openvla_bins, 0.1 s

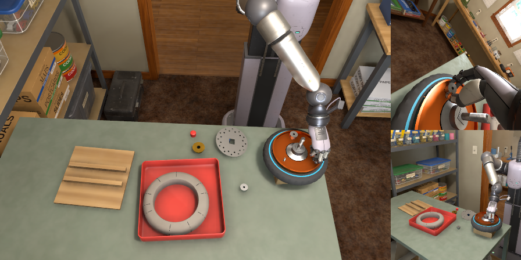R 380 77 1004, 0 57 82, 12 81 -57, 17, tips 12 25 104, 21 55 105, 5 54 105, -8 35 47. Base. Camera 984, 0 -58 -81

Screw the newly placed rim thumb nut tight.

128 128 128 128 152 162 6 128 128 128 128 128 128 128 128 128 128 128 128 128 128 128
